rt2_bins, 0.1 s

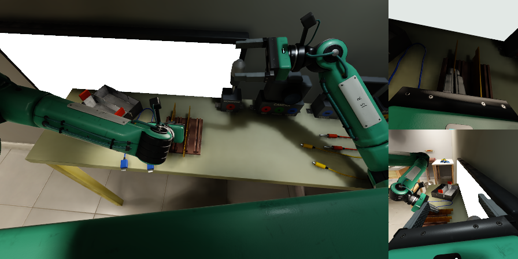R 546 -175 244, 24 96 -15, 96 -22 15, 110. L 496 35 42, 75 -14 -65, -19 -98 0, 2. Camera 126 -8 545, 56 -6 -83, -10 -99 0

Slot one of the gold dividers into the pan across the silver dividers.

0 128 128 128 128 128 128 0 128 128 132 128 128 128 255
